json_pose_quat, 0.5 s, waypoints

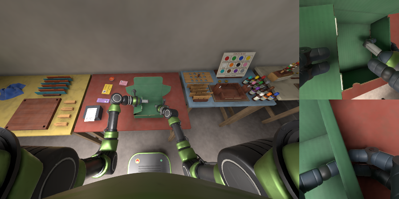R 557 -126 16, 60 -17 -78, -26 -97 1, 3, tips 0 -12 127, 12 6 129, -12 11 129. L 528 40 139, 34 -44 -83, -17 -90 41, 51, tips 0 34 131, 12 -33 132, -12 -34 133. Base. Camera 100 -2 881, 52 -1 -85, -2 -100 0
{"right": {"position": [0.557, -0.126, 0.016], "rotation": [0.048, 0.936, -0.121, 0.327], "gripper": 0.003, "thumb": [0.000, -0.012, 0.127], "index": [0.012, 0.006, 0.129], "middle": [-0.012, 0.011, 0.129]}, "left": {"position": [0.528, 0.040, 0.139], "rotation": [0.223, 0.955, -0.043, 0.190], "gripper": 0.051, "thumb": [0.000, 0.034, 0.131], "index": [0.012, -0.033, 0.132], "middle": [-0.012, -0.034, 0.133]}, "base": [0.000, 0.000, 0.000]}

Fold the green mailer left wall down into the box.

{"right": {"position": [0.556, -0.126, 0.013], "rotation": [0.048, 0.936, -0.122, 0.327], "gripper": 0.000, "thumb": [0.000, 0.004, 0.116], "index": [0.012, -0.006, 0.121], "middle": [-0.012, -0.004, 0.121]}, "left": {"position": [0.534, 0.145, 0.165], "rotation": [0.250, 0.935, -0.063, 0.242], "gripper": 0.062, "thumb": [0.000, 0.040, 0.138], "index": [0.012, -0.038, 0.139], "middle": [-0.012, -0.043, 0.142]}}
